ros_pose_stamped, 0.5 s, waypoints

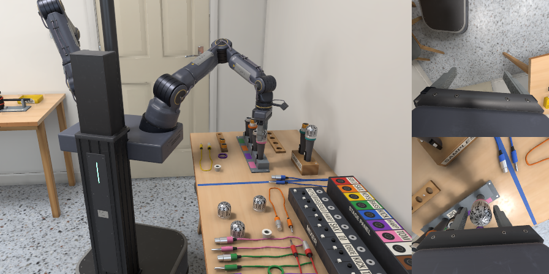R 139 -583 146, 0 0 -100, -99 15 0, 60. L 337 427 288, 0 0 -100, 0 100 0, 110. Base. Camera -1307 -731 734, 89 24 -38, 26 -96 0
right_pose: {position: {x: 0.1387, y: -0.5829, z: 0.1458}, orientation: {x: 0.651, y: -0.759, z: 0.000, w: 0.002}}
right_gripper: {position: 0.0597}
left_pose: {position: {x: 0.3372, y: 0.4269, z: 0.2876}, orientation: {x: 0.000, y: -1.000, z: 0.000, w: 0.001}}
left_gripper: {position: 0.1100}
base: {forward: 0.0000, left: 0.0000, turn_left: 0.000}

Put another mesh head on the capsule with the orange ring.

right_pose: {position: {x: 0.1352, y: -0.5831, z: 0.1968}, orientation: {x: 0.746, y: -0.665, z: 0.001, w: -0.002}}
left_pose: {position: {x: 0.3373, y: 0.4269, z: 0.2876}, orientation: {x: 0.000, y: -1.000, z: 0.000, w: 0.000}}
base: {forward: -0.0002, left: -0.0001, turn_left: 0.000}
